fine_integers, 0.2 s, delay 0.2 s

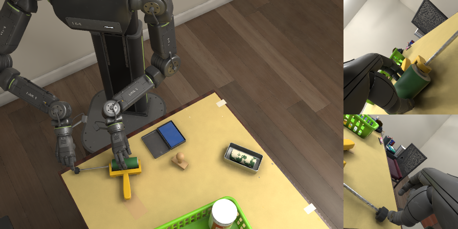R 529 -27 813, 32 14 -94, 91 24 34, 21, tips 12 16 104, 12 62 105, 6 36 62, -8 34 56, -18 33 50. L 480 144 776, 43 35 -83, -83 -21 -52, 44, tips 12 -13 104, 20 -70 105, 5 -68 106, -9 -35 52, -19 -33 47. Base. Camera 1068 397 2107, -52 -6 -85, -14 99 1
52872,-2701,81311,17826,23335,4542,2057,1249,1604,10419,1238,6203,10516,556,3639,6216,-826,3367,5553,-1764,3271,5002,47957,14437,77591,-20802,15035,-1947,4361,1157,-1261,10424,1983,-6957,10547,527,-6807,10567,-879,-3450,5160,-1870,-3349,4667,0,0,0

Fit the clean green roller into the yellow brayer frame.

52886,-2689,81295,17821,23334,4527,2053,1251,1571,10420,1236,6110,10515,555,3645,6233,-830,3380,5518,-1740,3263,5006,46743,13287,79961,-20803,15031,-1954,4541,1348,-975,10517,1953,-6749,10546,529,-6741,10566,-875,-3428,5434,-1760,-3354,4807,8,-6,-1
